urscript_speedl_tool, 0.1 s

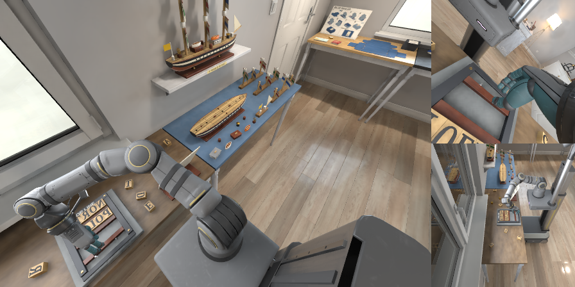R -391 623 103, 0 100 0, 74 0 -67, 20, tips 13 23 104, 18 56 105, 4 56 105. Base. Head -48 50. Camera 697, 0 76 65, 100 0 0

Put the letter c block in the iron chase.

speedl(in_tool([0.009, 0.003, -0.004, 0.01, -0.03, 0.00]), a=5)
rq_move(190)
set_thumb([0.000, 0.000, 0.000])
set_index([0.000, 0.000, 0.000])
set_middle([0.000, 0.000, 0.000])
set_base([0.019, 0.124, 0.00])
set_head([0.00, 0.00])
